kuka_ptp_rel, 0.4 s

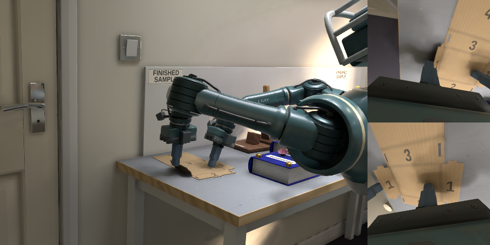R joints 98 6 -108 68 -64 60 -126, 527 74 15, 1 36 -93, 1 -93 -36, 0. L joints 106 38 -111 84 100 -77 38, 547 221 40, 9 0 -100, -9 -100 -1, 0. Torso joints 251. Base. Camera -401 1024 404, 74 -65 -19, -65 -76 5

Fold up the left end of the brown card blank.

R: PTP_REL {A1 0.24, A2 0.23, A3 0.17, A4 0.05, A5 0.09, A6 0.31, A7 -0.12}
R: GRIP(0.4)
L: PTP_REL {A1 -3.72, A2 0.33, A3 5.04, A4 -5.59, A5 9.19, A6 -1.10, A7 -7.08}
L: GRIP(0.4)
